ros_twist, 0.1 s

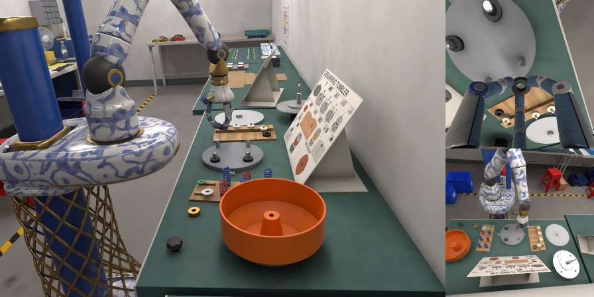R 350 254 101, 1 0 -100, -48 88 0, 28, tips 0 -20 146, 20 12 146, -19 11 146. Base. Camera 454 -873 506, -9 91 -40, 100 7 -6

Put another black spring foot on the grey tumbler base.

twist: {linear: {x: -0.054, y: -0.056, z: -0.006}, angular: {x: 0.00, y: 0.00, z: 0.00}}
gripper: {position: 0.013}
thumb: {thumb_x: 0.000, thumb_y: 0.000, thumb_z: 0.000}
index: {index_x: 0.000, index_y: 0.000, index_z: 0.000}
middle: {middle_x: 0.000, middle_y: 0.000, middle_z: 0.000}
cmd_vel: {linear: {x: 0.000, y: 0.000}, angular: {z: 0.00}}
